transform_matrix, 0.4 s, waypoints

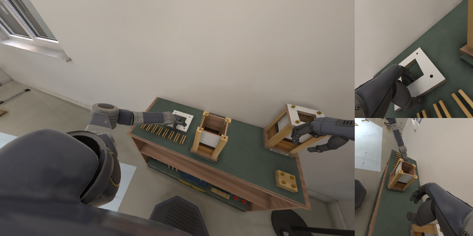R 458 -283 385, 0 -1 -100, 44 90 -1, 28, tips 14 25 125, 24 68 125, 6 69 125, -10 40 66, -21 39 59. L 585 256 34, 0 0 -100, -100 -2 0, 37, tips 15 -20 124, 24 -71 126, 6 -71 125, -10 -40 64, -21 -39 57. Base. Camera 105 32 752, 59 27 -76, 41 -91 0
right matrix: -0.897 0.442 -0.003 0.458 0.442 0.897 -0.006 -0.283 0.000 -0.006 -1.000 0.385; gripper: 0.028; thumb: 0.014 0.025 0.125; index: 0.024 0.068 0.125; middle: 0.006 0.069 0.125; ring: -0.010 0.040 0.066; little: -0.021 0.039 0.059
left matrix: 0.024 -1.000 0.002 0.585 -1.000 -0.024 0.004 0.256 -0.004 -0.002 -1.000 0.034; gripper: 0.037; thumb: 0.015 -0.020 0.124; index: 0.024 -0.071 0.126; middle: 0.006 -0.071 0.125; ring: -0.010 -0.040 0.064; little: -0.021 -0.039 0.057
base: 0.000 0.000 0.000

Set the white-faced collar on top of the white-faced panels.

right matrix: -0.897 0.442 -0.003 0.458 0.442 0.897 -0.005 -0.283 0.001 -0.006 -1.000 0.385; thumb: 0.014 0.026 0.125; little: -0.021 0.039 0.060
left matrix: 0.010 -1.000 0.003 0.585 -1.000 -0.010 -0.004 0.254 0.004 -0.003 -1.000 0.056; gripper: 0.022; thumb: 0.018 -0.049 0.116; index: 0.022 -0.056 0.121; middle: 0.005 -0.058 0.120; ring: -0.010 -0.040 0.059; little: -0.020 -0.040 0.055
